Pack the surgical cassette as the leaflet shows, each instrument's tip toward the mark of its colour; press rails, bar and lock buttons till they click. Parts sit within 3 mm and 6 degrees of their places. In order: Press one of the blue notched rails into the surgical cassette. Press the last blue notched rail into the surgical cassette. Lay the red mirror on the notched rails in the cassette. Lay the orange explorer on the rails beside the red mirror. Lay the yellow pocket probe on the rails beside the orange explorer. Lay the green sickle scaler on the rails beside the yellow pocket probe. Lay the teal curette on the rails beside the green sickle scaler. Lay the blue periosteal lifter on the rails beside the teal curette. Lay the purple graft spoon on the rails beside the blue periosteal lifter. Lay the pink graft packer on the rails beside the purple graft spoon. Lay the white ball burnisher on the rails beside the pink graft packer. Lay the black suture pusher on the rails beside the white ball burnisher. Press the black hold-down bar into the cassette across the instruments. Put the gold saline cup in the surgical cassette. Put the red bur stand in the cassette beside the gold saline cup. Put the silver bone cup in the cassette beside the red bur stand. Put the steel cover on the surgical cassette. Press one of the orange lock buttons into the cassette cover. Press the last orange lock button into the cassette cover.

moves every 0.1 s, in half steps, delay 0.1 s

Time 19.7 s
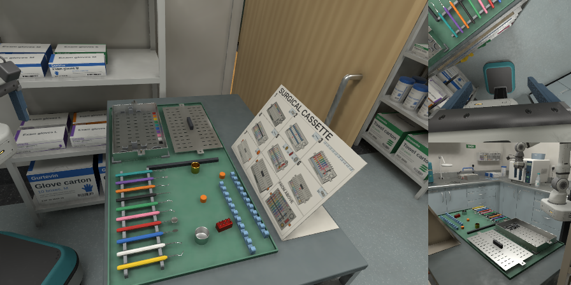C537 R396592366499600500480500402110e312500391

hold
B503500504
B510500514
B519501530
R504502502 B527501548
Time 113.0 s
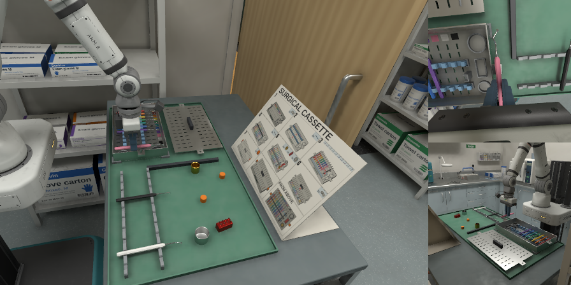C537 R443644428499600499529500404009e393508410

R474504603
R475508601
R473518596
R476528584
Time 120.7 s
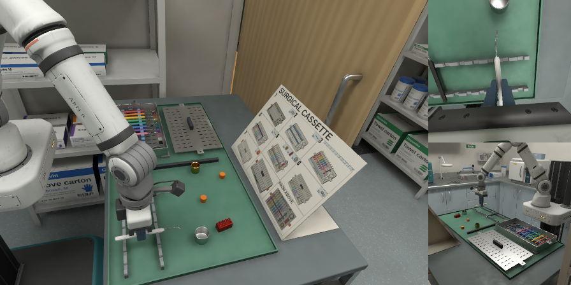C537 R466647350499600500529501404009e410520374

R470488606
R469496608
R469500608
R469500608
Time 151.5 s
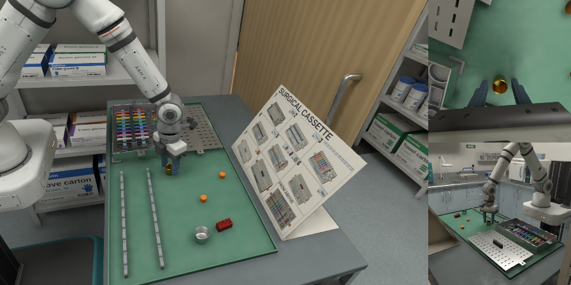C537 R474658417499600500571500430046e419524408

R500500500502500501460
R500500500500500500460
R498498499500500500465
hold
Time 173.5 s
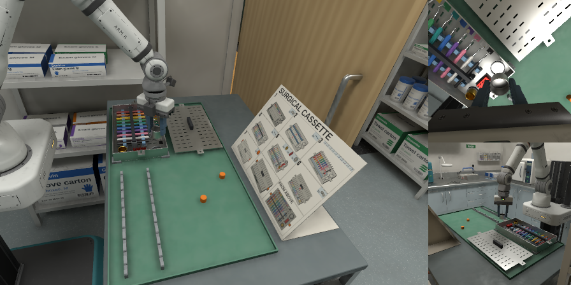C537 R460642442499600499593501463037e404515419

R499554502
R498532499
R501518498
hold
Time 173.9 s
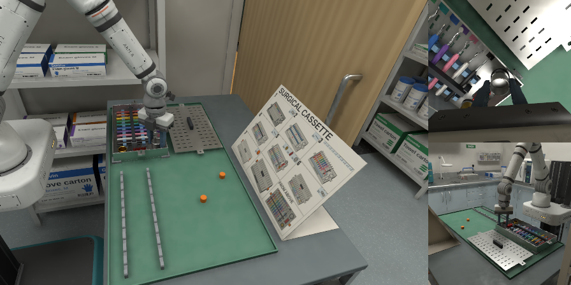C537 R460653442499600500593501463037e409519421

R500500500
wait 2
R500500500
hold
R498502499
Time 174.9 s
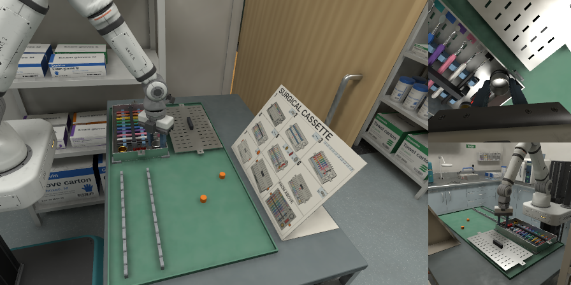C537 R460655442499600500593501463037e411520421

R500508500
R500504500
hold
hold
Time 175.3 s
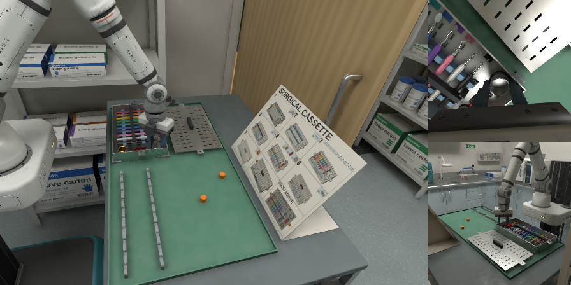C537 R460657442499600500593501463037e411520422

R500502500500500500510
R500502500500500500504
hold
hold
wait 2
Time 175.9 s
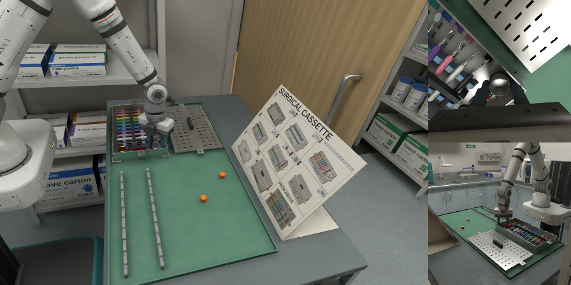C537 R460657442499600500593501463041e412521422

R500488500
R500474500
R498450499
R501430503500498500500
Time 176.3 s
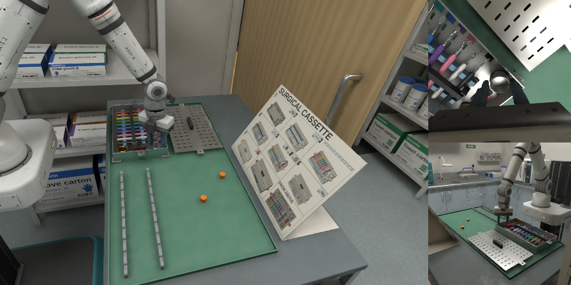C537 R460651442499600500593501463041e408518420

R514430522500488500500
R526444546500478500491
R541468567500472500500
R550486580500466500500
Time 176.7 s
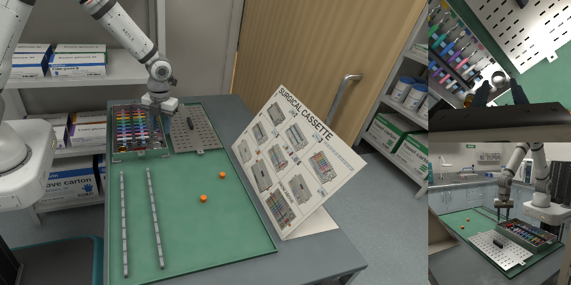C537 R465639451499600500597501477036e404516422

R552496584500464500500
R552500586500466500500
R552502586500466500500
R552504584500464500500
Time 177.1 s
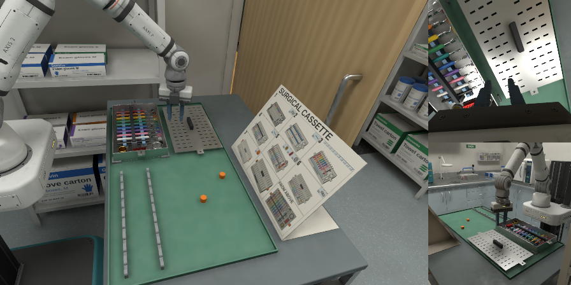C537 R476639470499600499600501503032e412525432

R551512578501466498500
R545520571501468498500
R530528548502476501500
R514530525502486501500
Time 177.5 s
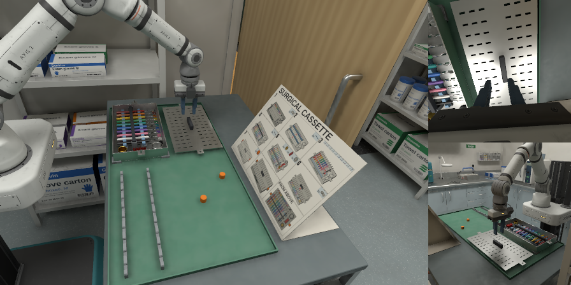C537 R486643485499600499596502526032e420536440

R505522507501494498500
R501512503
R500506500
hold
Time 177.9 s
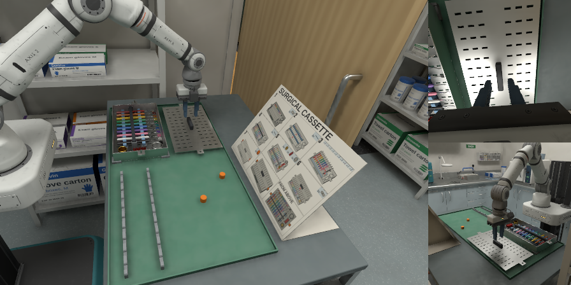C537 R486647486499600499596501529032e421538442

hold
R498500499
R498502499
R500510500
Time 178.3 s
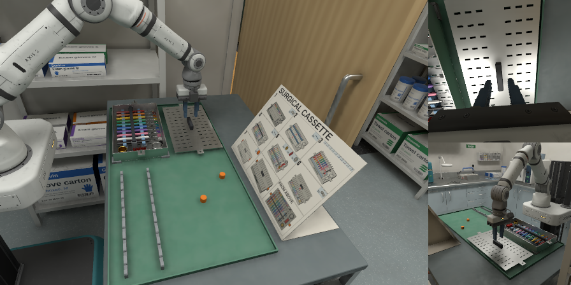C537 R486647486499600499596501529032e421538442

R500520500
R500536500
R498544499
R500538500
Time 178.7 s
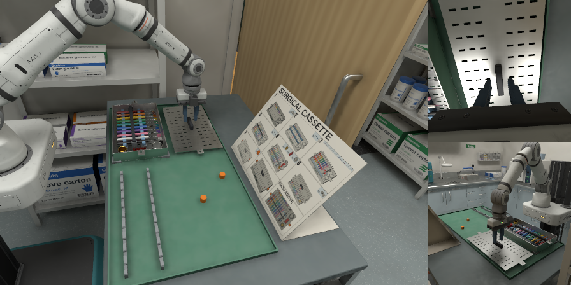C537 R486654485499600499596501529032e423541443

R500524500
R500510500
hold
hold
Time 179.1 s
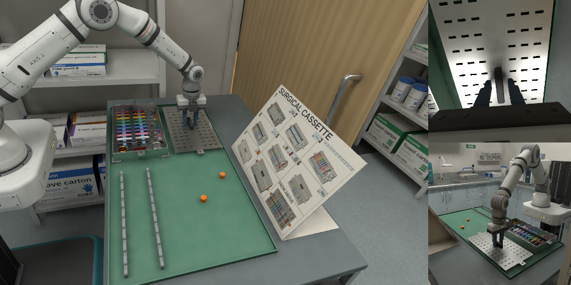C537 R486657485499600499596501529032e424543444

R500500500500498500468
hold
hold
hold
hold
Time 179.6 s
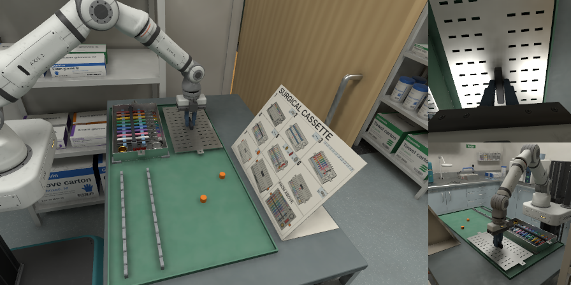C537 R486658486499600499596501530014e424543444

hold
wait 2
R500486500
R498470499
R487442496
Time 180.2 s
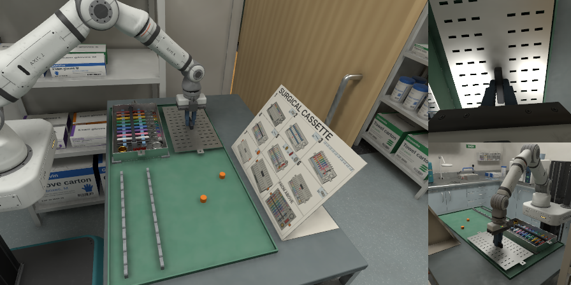C537 R486656486499600499596501530014e424543444

R469422491
R440428482
R418448473
R402470468
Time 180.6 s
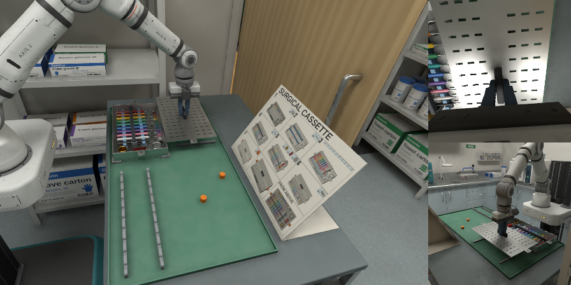C537 R474642482500600500596500530014e412528438

R398484468
R396494467
R396496467
R398500468
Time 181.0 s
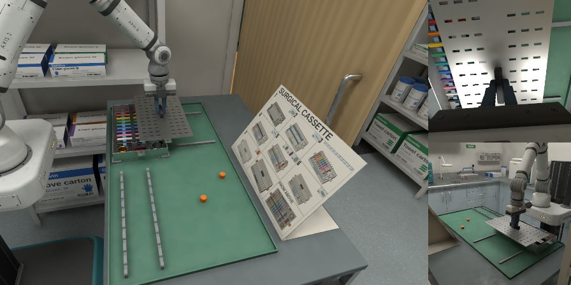C537 R452640474500600500596500529014e399517432

R406504469
R431512477
R460518487
R483516494
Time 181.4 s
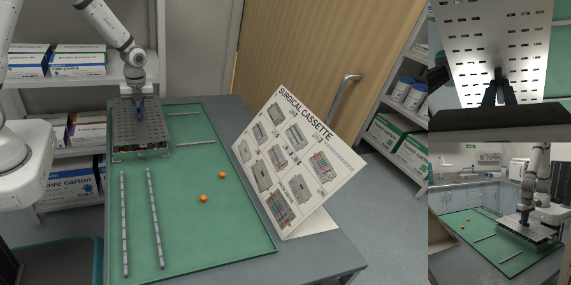C537 R437643469500600499596501530014e392512430

R496510498
R498504499
hold
hold
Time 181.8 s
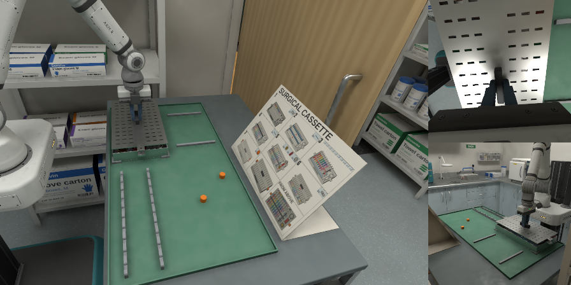C537 R436645469499600499596501530014e392513431

R500496500
hold
R500498500
R500500500
R500504500
R500508500
R498508499
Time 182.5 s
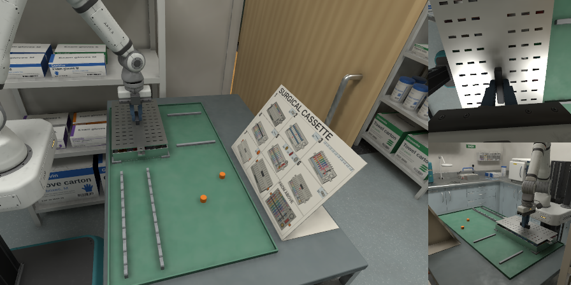C537 R436646469499600499596501530014e393514432

R498508499
R500508500
R500508500
R500504500
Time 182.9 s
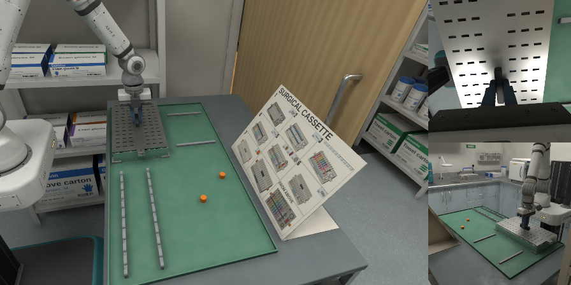C537 R436649469499600499596501530014e395515433

R498500499
hold
hold
R500502500500500500512
hold
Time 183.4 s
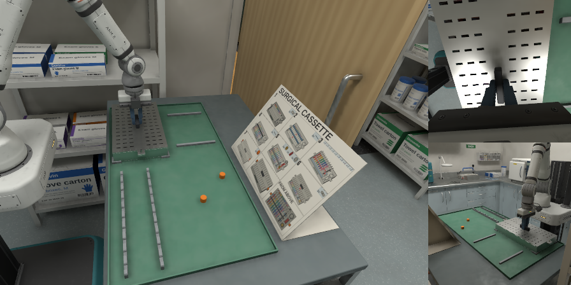C537 R436649469499600499596501529014e395515433

hold
hold
hold
hold
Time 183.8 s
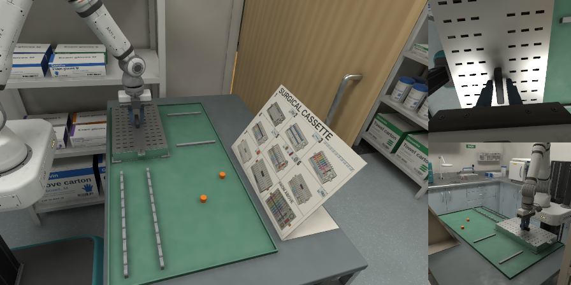C537 R436649469499600499596501530026e395515433

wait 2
R500486500
R500470500500500500510
R503448495
R511434483
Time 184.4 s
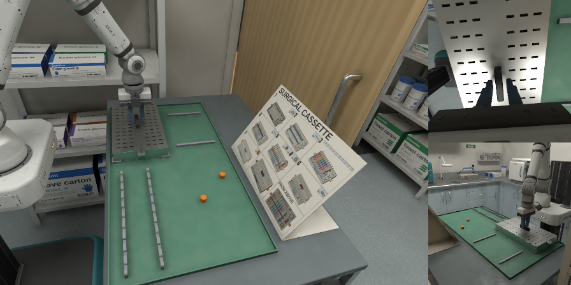C537 R436645469499600499596501530026e392512430

R535448455
R559474431
R569492418
R570496416
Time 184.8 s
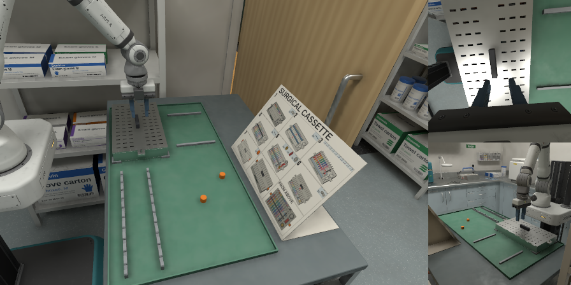C537 R446636458499600500596501530036e392510421

R568498415
R571500415
R571502415
R570500416
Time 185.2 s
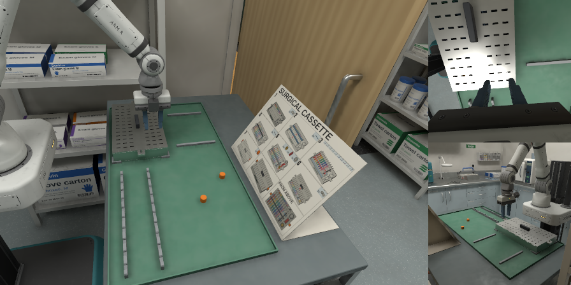C537 R461636440499600500596501530036e400512414

R568500415
R570500416
R570502416
R568502415
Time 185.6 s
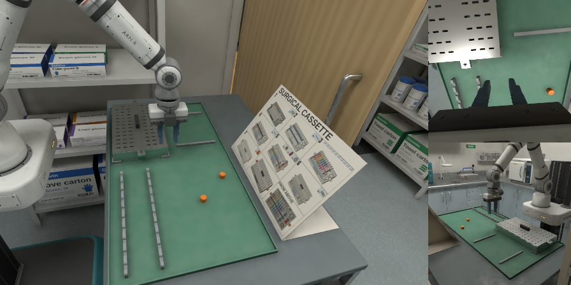C537 R476636422499600500596501530036e408516407

R568500415
R570500416
R569508418
R567520419
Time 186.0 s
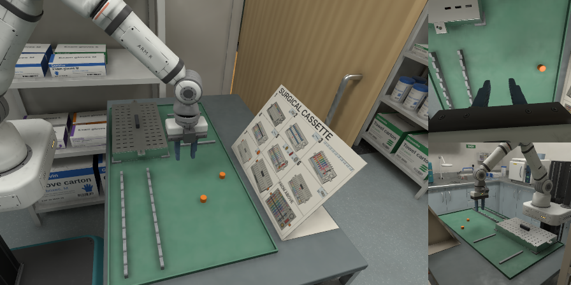C537 R489636406499600500596501530036e415520401

R557540430
R547556445
R529558468
R512548486
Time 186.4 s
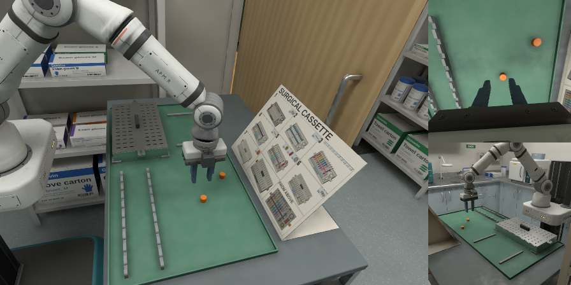C537 R503646390499600500596501530036e429532394

R501530498
R499516502
R499506502
hold
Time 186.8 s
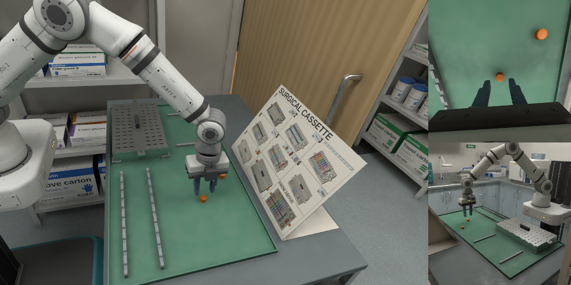C537 R503652389499600500596501530036e431534393

hold
hold
R500518500
R500536500
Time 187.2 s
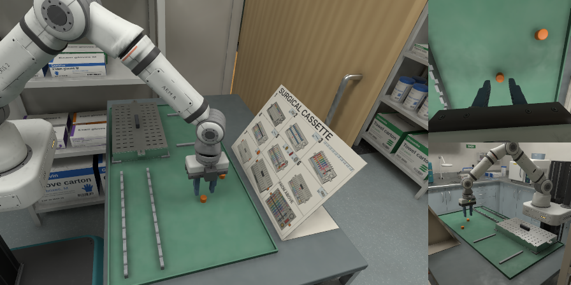C537 R503653389499600500596501530036e431535393

R501542498
R500534500
R500518500
hold
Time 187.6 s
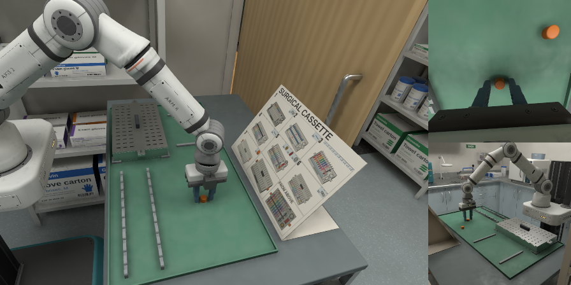C537 R503660389499600500596501530036e434539393

R500500500
R500500500500500500464
hold
hold
hold
